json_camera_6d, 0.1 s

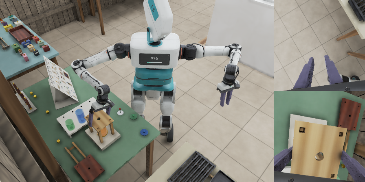R -262 207 1500, -22 83 52, -70 24 -67, 127. L 578 82 1442, 9 80 59, -93 27 -23, 32. Base. Camera 2112, -3 -70 -72
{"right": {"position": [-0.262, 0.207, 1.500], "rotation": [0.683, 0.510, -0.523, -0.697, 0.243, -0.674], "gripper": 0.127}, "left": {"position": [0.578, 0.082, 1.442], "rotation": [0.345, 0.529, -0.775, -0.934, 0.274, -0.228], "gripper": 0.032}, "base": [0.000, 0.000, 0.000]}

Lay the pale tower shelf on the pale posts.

{"right": {"position": [-0.260, 0.210, 1.503], "rotation": [0.684, 0.510, -0.523, -0.697, 0.243, -0.675], "gripper": 0.121}, "left": {"position": [0.578, 0.082, 1.442], "rotation": [0.345, 0.529, -0.775, -0.934, 0.274, -0.228], "gripper": 0.032}, "base": [0.000, 0.000, 0.000]}
